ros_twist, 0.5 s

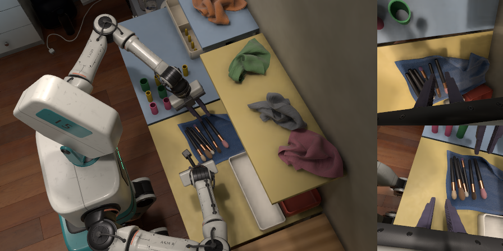R 381 -12 51, 5 50 -86, 100 2 7, 27. L 488 174 83, 32 -24 -92, 95 5 32, 27. Base. Camera 267 -600 1515, 9 46 -88, 93 -35 -9

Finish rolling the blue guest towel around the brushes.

right_twist: {linear: {x: 0.034, y: -0.001, z: -0.003}, angular: {x: -0.05, y: 0.07, z: 0.06}}
right_gripper: {position: 0.027}
left_twist: {linear: {x: -0.088, y: 0.033, z: -0.015}, angular: {x: -0.08, y: 0.30, z: -0.01}}
left_gripper: {position: 0.027}
cmd_vel: {linear: {x: 0.000, y: 0.000}, angular: {z: 0.000}}
